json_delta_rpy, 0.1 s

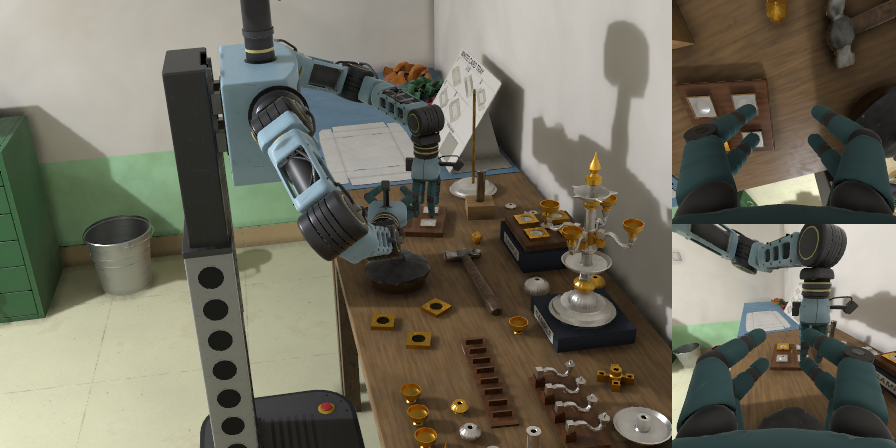R 312 -54 198, 29 96 0, 96 -29 0, 36, tips 19 -26 131, 19 26 131, -19 26 131, -19 -25 131. L 422 77 104, -1 0 -100, -38 -93 0, 57, tips 19 36 131, 19 -37 131, -19 -36 131, -19 36 131. Base. Camera 8 -1685 967, 9 89 -45, 99 -14 -6

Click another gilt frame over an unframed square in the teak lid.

{"left": {"position": {"x": 4.0, "y": -20.2, "z": 2.3}, "rotation": {"roll": -0.2, "pitch": -0.1, "yaw": -0.5}}}
